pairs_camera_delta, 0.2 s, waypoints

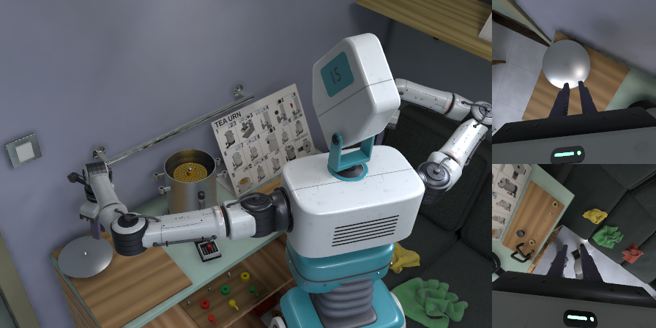R 407 -45 1743, -2 76 65, 92 26 -28, 32. L -461 213 1661, -15 72 67, 29 -62 73, 23. Base. Camera 1384, 1 -76 -65

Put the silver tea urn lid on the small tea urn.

R: position x=+0 y=+0 z=+0 rotation rx=+0.0 ry=+0.0 rz=+0.0 | L: position x=-41 y=+32 z=+19 rotation rx=+0.4 ry=-2.2 rz=-0.5 | base forward=+0 left=+0 turn_left=+0.0
